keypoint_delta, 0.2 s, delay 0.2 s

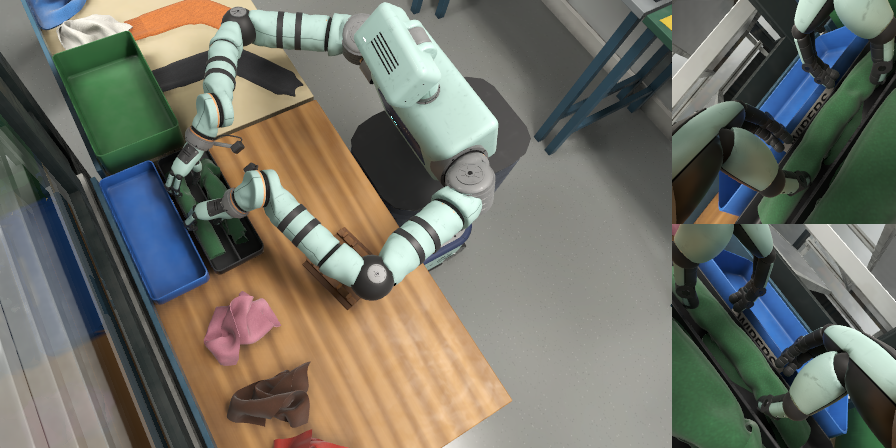R -260 1091 566, -11 98 -19, -66 -21 -72, 35, tips 13 15 105, 18 63 105, 4 63 106. L -207 1091 477, -22 98 -1, 95 21 24, 35, tips 13 -16 104, 18 -63 105, 3 -63 105. Base. Camera 1938, 8 91 40, 100 -8 0

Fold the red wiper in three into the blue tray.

R500477500504501504495498494t500497500i500503500m500503500 L500477499506502502494499499t500503500i500496500m500497500
